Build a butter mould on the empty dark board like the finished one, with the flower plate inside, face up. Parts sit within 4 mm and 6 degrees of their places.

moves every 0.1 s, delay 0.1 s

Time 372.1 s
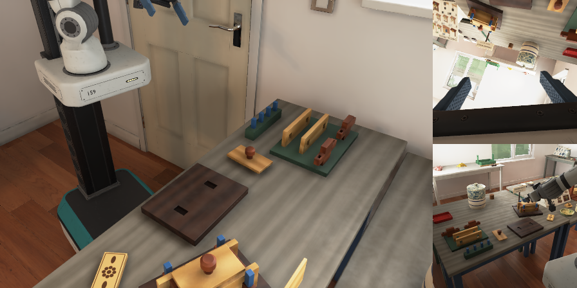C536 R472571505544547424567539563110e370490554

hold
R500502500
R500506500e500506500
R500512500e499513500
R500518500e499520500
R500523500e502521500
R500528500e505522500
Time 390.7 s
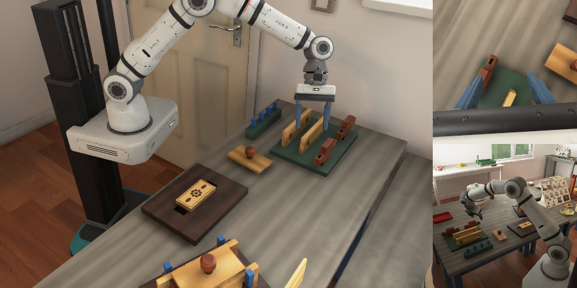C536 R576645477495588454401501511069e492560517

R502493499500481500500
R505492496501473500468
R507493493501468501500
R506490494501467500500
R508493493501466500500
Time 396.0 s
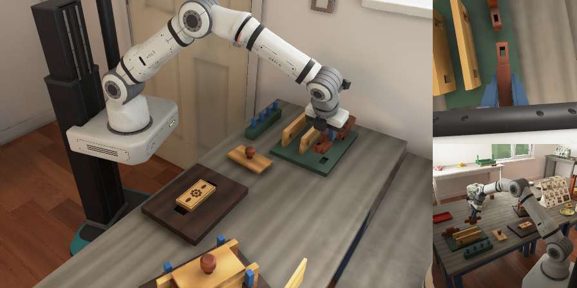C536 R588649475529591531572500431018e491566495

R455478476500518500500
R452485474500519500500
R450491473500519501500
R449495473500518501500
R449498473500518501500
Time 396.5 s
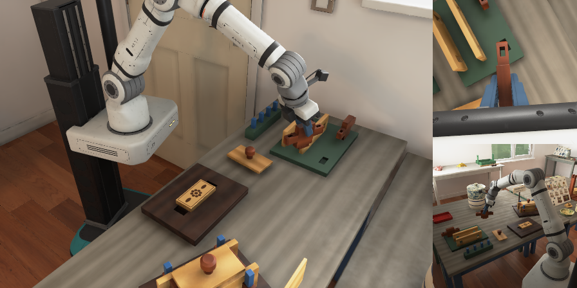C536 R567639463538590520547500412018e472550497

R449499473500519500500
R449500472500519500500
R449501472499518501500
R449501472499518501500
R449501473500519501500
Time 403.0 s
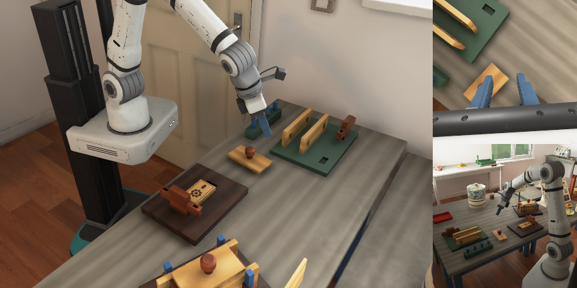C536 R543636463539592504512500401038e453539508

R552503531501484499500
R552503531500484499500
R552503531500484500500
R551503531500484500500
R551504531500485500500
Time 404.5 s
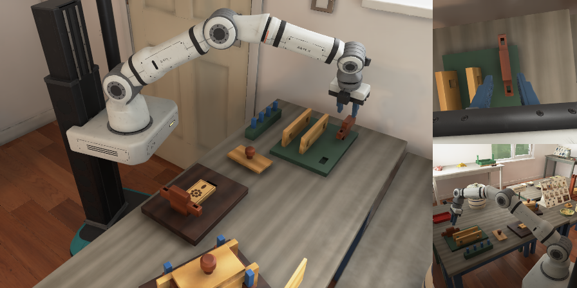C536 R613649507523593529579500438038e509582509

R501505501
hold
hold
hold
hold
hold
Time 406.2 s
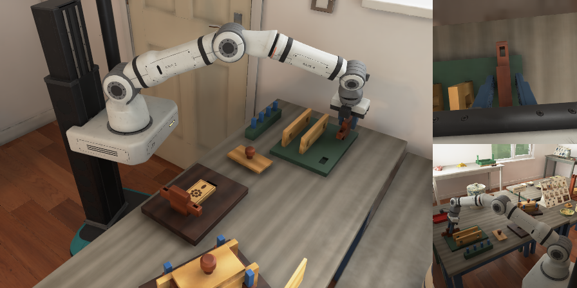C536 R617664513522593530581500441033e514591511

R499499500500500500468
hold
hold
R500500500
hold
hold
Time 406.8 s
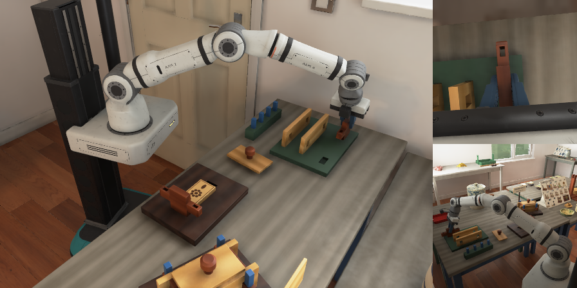C536 R617664513522593530581500441018e514591511

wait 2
R500493500
R500485500500501500500
R497470498500505500500
R492461495500510500500
R483458489500514500500
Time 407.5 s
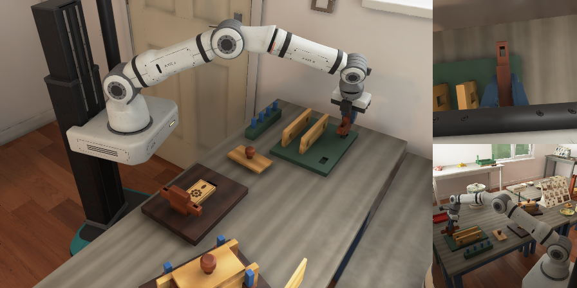C536 R617656512523593529578500438018e513588511

R473462484500515500500
R463470478500516500500
R457477475500517500500
R453485472500518500500
R452489472500517500500
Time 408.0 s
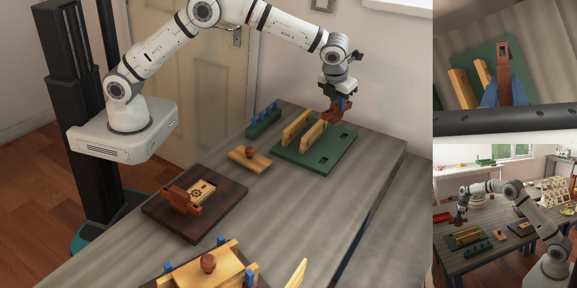C536 R601641502531593522558500419018e497566510

R450493471500517501500
R450495471500517501500
R450498471500517501500
R450499471499517500500
R450500470499518500500
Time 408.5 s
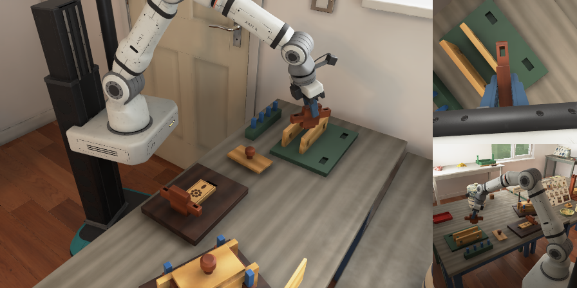C536 R576638487536593512531501405018e476549509

R450501471500518501500
R450502471500517501500
R451503471500517501500
R450503471500517500500
R450503471500518500500
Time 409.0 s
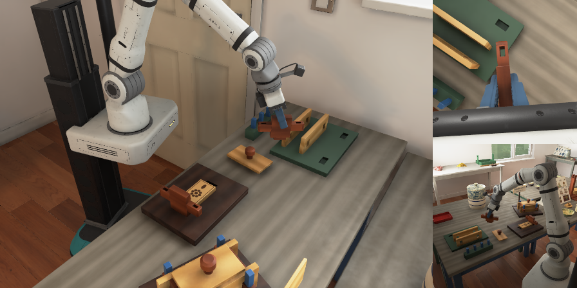C536 R552639472538593501501500400018e459540510

R450503471500518501500
R450504471500517501500
R450506471499517501500
R450507471499517500500
R451509472500518500500
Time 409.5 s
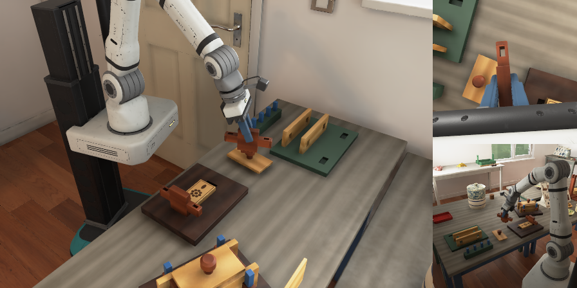C536 R527642457536593490471500404018e445536512

R452512472500517501500
R457517475500516501500
R464519479500514501500
R475520485500511500500
R485518490500508500500
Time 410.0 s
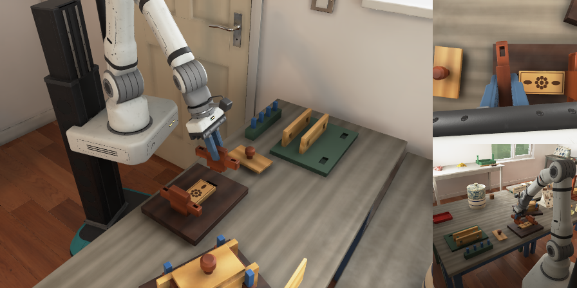C536 R506649445532593481447501415018e440535511

R493514495499505501500
R497509498499503501500
R499504500500502500500
R500502500
hold
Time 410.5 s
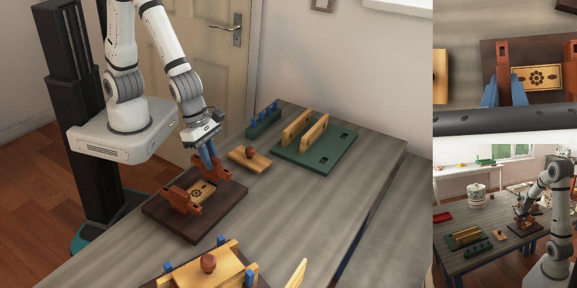C536 R503655443530593478441500420018e441536508

hold
hold
R499503500
R498507499
R498510499
R499511499
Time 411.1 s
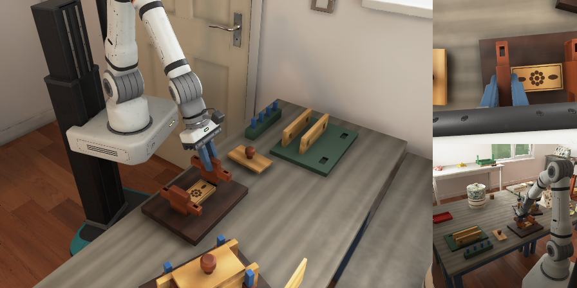C536 R503656443530593478441500420018e442536507

R500511500
R500511500
R500508500
R500506500
hold
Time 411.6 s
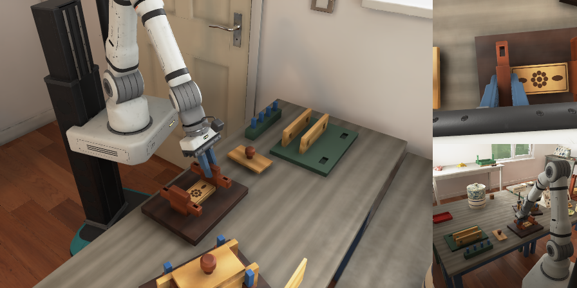C536 R502661442530593478441500420018e445538503

hold
R500501500
hold
hold
R500501500500500500515
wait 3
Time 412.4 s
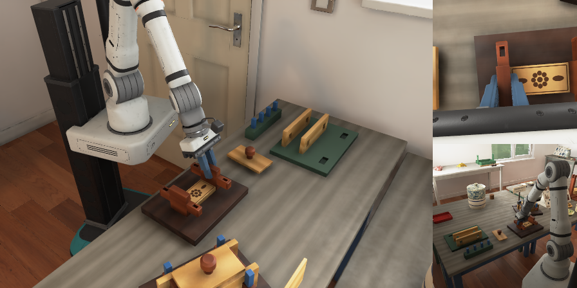C536 R502662442530593478441500420021e445538503

hold
hold
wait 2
R498494502
R496486504
R492474507
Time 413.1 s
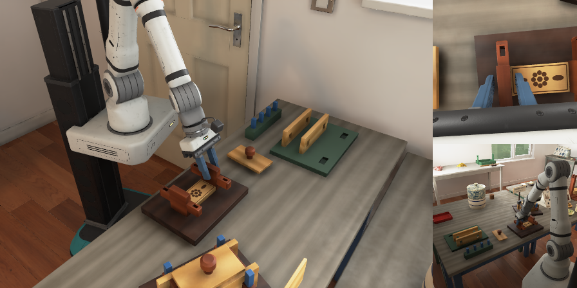C536 R502661443530593478441500420033e445538503

R490466509500498500500
R495463513500492500500
R504464518500486500500
R518468524500481500500
R530471530500478500500
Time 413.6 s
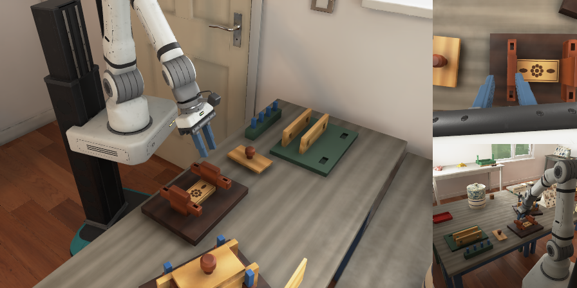C536 R501645449533593482451500413033e434534516

R539478534500476499500
R544484536500476499500
R546492537500476499500
R548497536500475499500
R548501536501475498500
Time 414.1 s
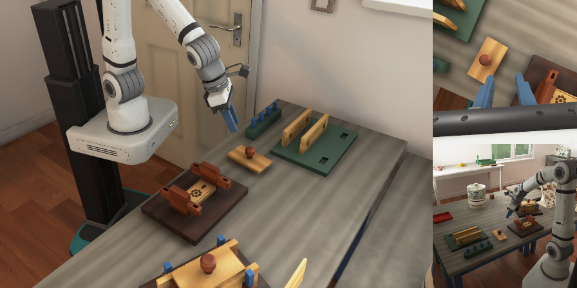C536 R521636467538592496490499401033e435533519

R548504536501475498500
R547506536501475499500
R547507536501475499500
R547508536501476499500
R546509536501476498500
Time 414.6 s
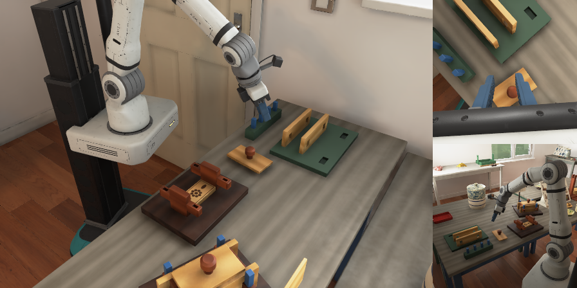C536 R544638485538592513533500405033e448536515

R545512536501476498500
R544515535501475499500
R541520533501476499500
R536525529501478499500
R525527522501482499500
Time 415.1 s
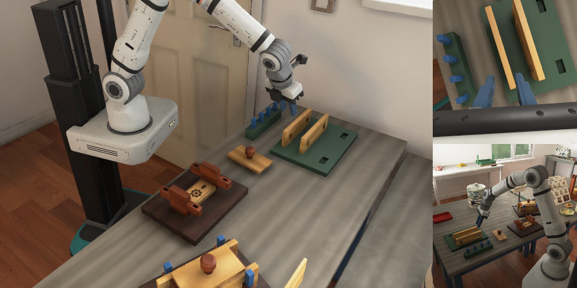C536 R565645503530591528568500427033e468544512

R516525515501486499500
R508518508500491499500
R503511504500494499500
hold
R500501500
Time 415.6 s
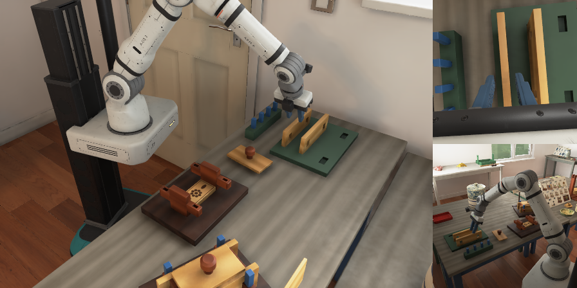C536 R571655509525591534581500441033e480551511

hold
hold
R502506502
R504514505500501501496
R506522508
R507524509
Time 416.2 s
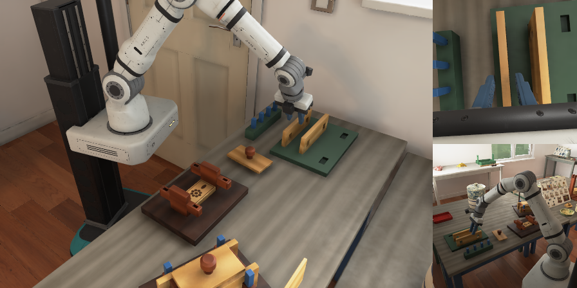C536 R572658510525591534580500441033e482552511

R505520507
R503513505
R501505502
hold
hold
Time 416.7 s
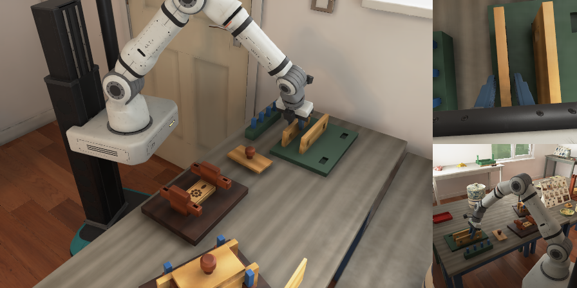C536 R574666513524591534580501441029e487556511

R500500500500500500472
hold
hold
hold
hold
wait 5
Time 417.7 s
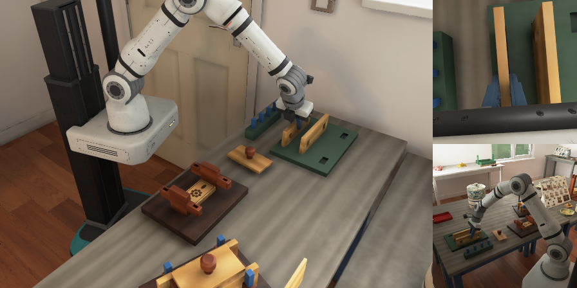C536 R574666513525591534580501441014e487556511

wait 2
R500493500
R500485500500501500500
R498473499500506499500
R496466497500513499500
R491461491500522500500
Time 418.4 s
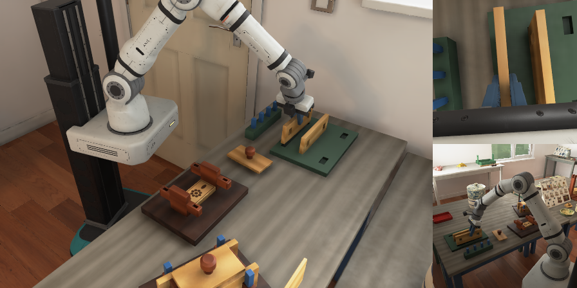C536 R573659512527591533577500437014e484554512

R486460486500528500500
R480463479500532500500
R476468473500533500500
R475476467500533500500
R476482463500533500500
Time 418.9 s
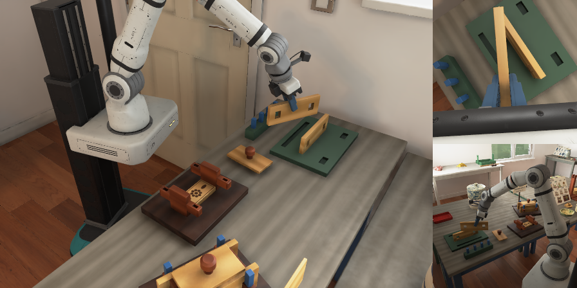C536 R565641503539591516537500407014e466542516

R476488459500533501500
R477491456500533501500
R477495455500533500500
R477496455499533500500
R477499455499533500500
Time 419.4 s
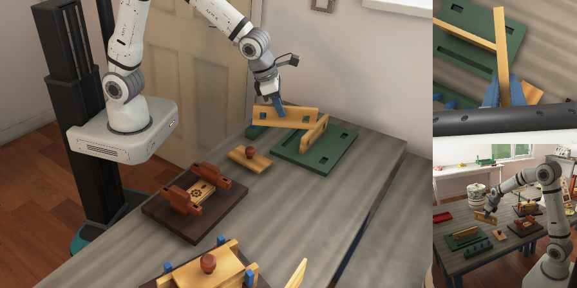C536 R553636481542591493481501402014e454538516

R477499455500533500500
R476501455500533500500
R475502455500533501500
R475504456499533501500
R475505456499533501500
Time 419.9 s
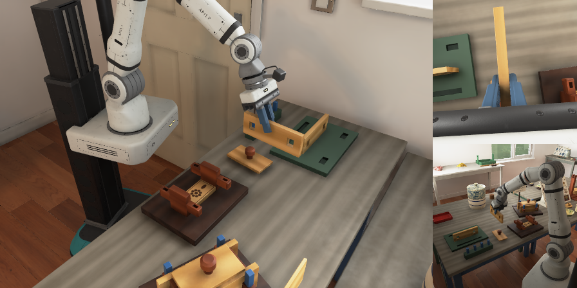C536 R542636459531591472431501428014e451537514

R474505456500533500500
R473506457500533500500
R473508458500533500500
R473509459499533501500
R472512461500533501500
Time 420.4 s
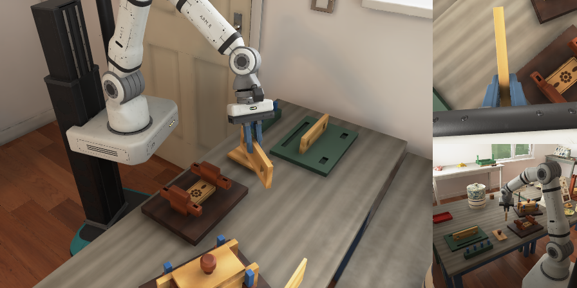C536 R529640438511591460403501476014e455539507

R472514463500533500500
R471519467499533500500
R472524471499532500500
R475528479500530500500
R479528487500526500500
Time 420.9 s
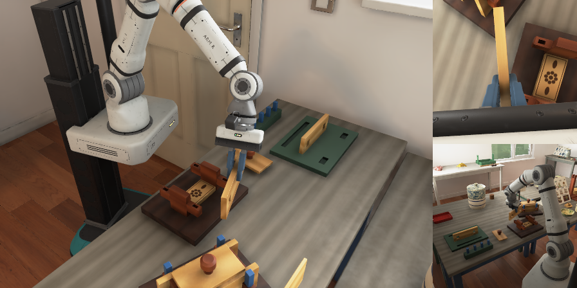C536 R515649421487591460405501532014e461545496

R484525496500521501500
R490520501500515501500
R495512502500510500500
R497507501499506499500
hold
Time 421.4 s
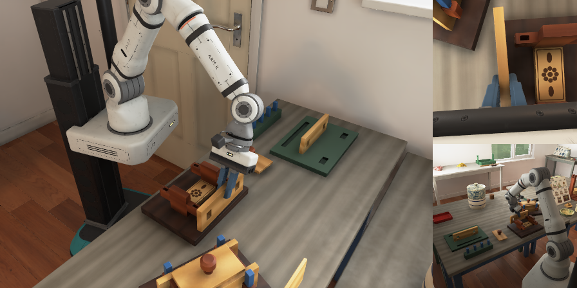C536 R509659419476591466419500558014e467551489

R499502501500501500500
hold
hold
hold
R498502502
R497504504
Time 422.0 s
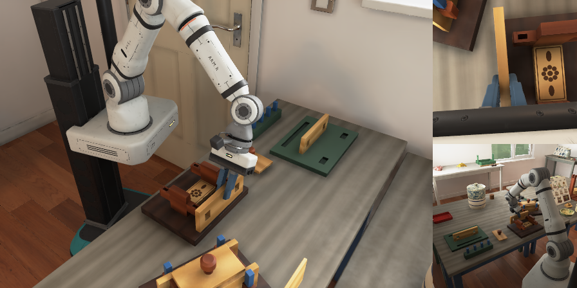C536 R509660419476591466419500559014e467551489

R495504505
R494502505
R493501506
R491500507
R489500509500500501500
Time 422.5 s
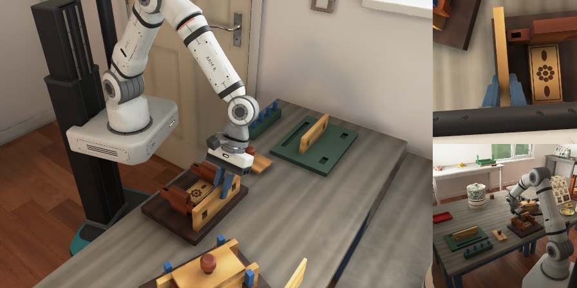C536 R507662421476591466419501559014e466550489

R486500510
R487500510
R488500508
R491500506
R494501504
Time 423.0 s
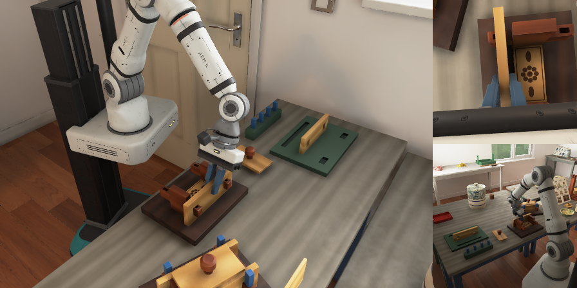C536 R501662426476591467419500559014e463547492

R497500502
hold
hold
R500501500500500500515
hold
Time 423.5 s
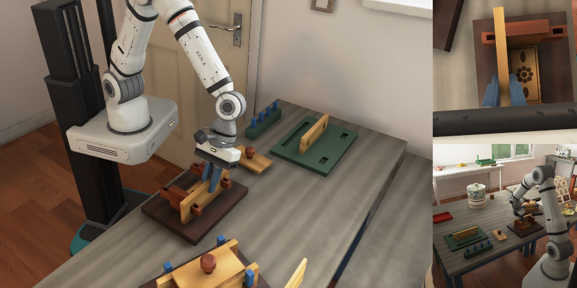C536 R499662427475591467420500559014e462546493

hold
hold
hold
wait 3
R501493502
R503486505
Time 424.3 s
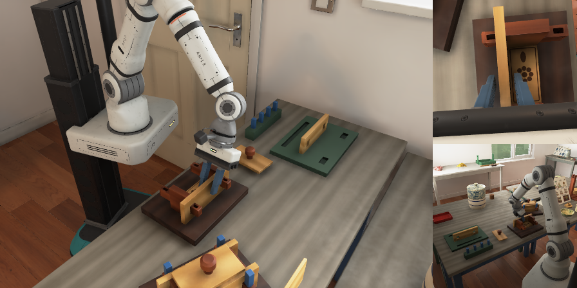C536 R499662427475591467420500559029e462547493

R506476509500499500500
R509471511500497501504
R513470512500488500500
R517472514500478500500
R522475517500471500500
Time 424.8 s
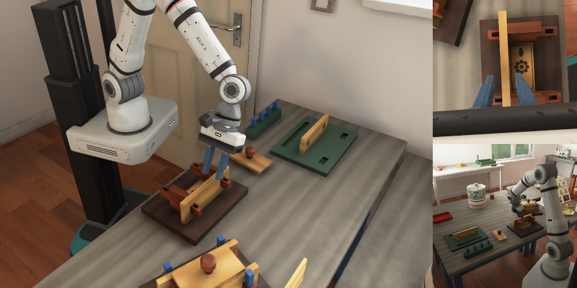C536 R503651431477591465416500554033e458543499

R528478520500468500500
R533484522500467500500
R534488524500467500500
R535492525500466500500
R536494525500466500500
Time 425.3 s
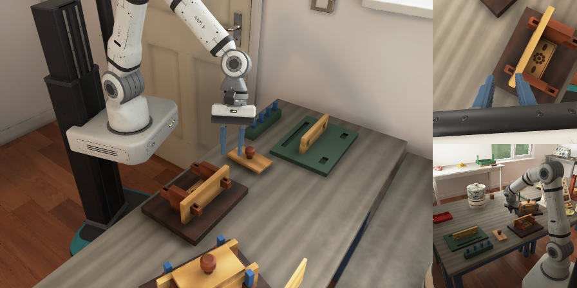C536 R517641441498591458400500503033e452538509

R536497525501466500500
R537499526501467500500
R536499527500467499500
R536500527500466499500
R536500528500466500500
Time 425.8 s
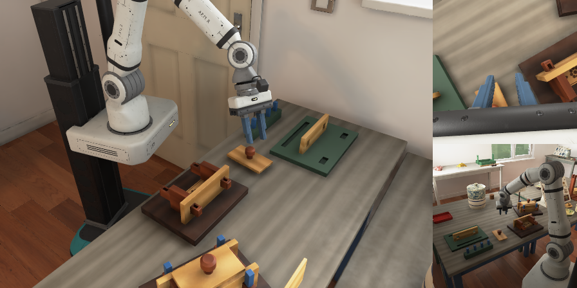C536 R535640454522591464415500448033e452537513

R536500527501466500500
R535500528501466500500
R534499528500466500500
R534499528500466500500
R535500529500466500500
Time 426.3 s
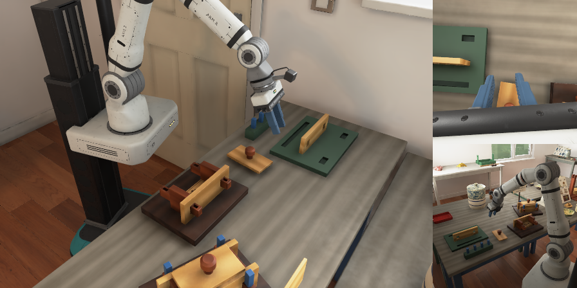C536 R552639468538591482458500409033e457539513

R534501528501466499500
R533502528501466499500
R532504529500466500500
R532507529500466500500
R531510528500466500500
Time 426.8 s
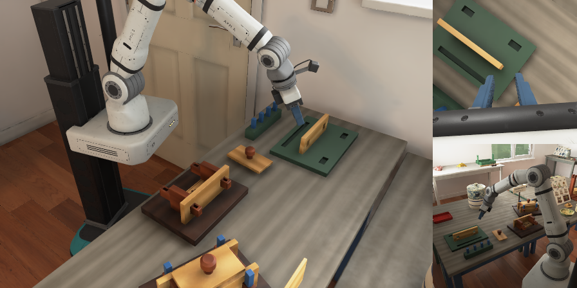C536 R569640483541591506514500401033e467544510

R528514526501466500500
R524519524501467500500
R519523521501469499500
R513523516500474499500
R508521511500480499500
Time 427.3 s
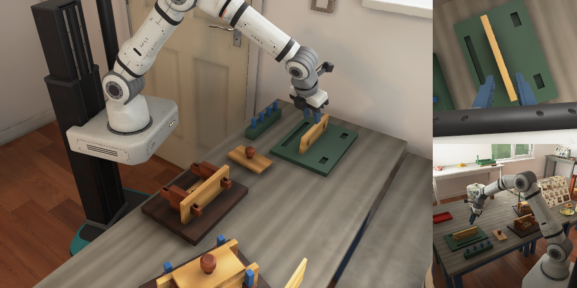C536 R582648496531591528566501425033e484555507

R503514506500487500500
R501508502500493500500
R500503500500497500500
R500501500
hold
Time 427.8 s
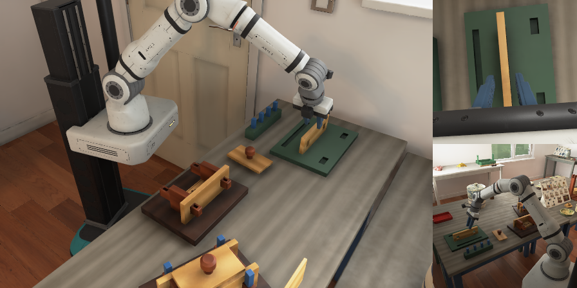C536 R584655499525591534580501441033e490560505

hold
hold
R502506502
R503513505500500500496
R506522508
